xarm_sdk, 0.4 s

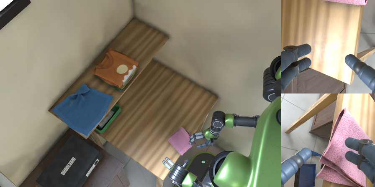R 252 -38 825, 41 64 -65, 70 23 67, 50, tips 0 -34 145, 12 33 146, -12 33 147. L 300 163 894, 57 -27 -78, -80 0 -59, 50, tips 0 34 145, 12 -33 146, -12 -33 146. Base. Camera 183 499 2493, 28 -34 -90, -81 -58 -4
right.set_servo_cartesian([252.4, -37.6, 825.3, 133.9, -20.8, 128.4])
right.set_gripper_position(340)
right.move_thumb(0.0, -34.3, 145.3)
right.move_index(11.5, 33.2, 146.3)
right.move_middle(-11.5, 33.2, 146.6)
left.set_servo_cartesian([300.3, 163.4, 893.7, -142.6, -12.3, -99.4])
left.set_gripper_position(339)
left.move_thumb(0.0, 34.3, 145.4)
left.move_index(11.5, -33.3, 146.4)
left.move_middle(-11.5, -33.1, 146.4)
base.move(0.0, 0.0, 0.0)

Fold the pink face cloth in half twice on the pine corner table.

right.set_servo_cartesian([250.5, -13.6, 824.2, 139.3, -16.8, 138.8])
right.set_gripper_position(339)
right.move_thumb(0.0, -34.4, 145.3)
right.move_index(11.5, 33.9, 146.0)
right.move_middle(-11.5, 33.5, 146.6)
left.set_servo_cartesian([303.0, 168.3, 893.5, -142.6, -12.3, -99.4])
left.set_gripper_position(342)
left.move_thumb(0.0, 34.6, 145.4)
left.move_index(11.5, -33.1, 146.3)
left.move_middle(-11.5, -33.8, 146.5)
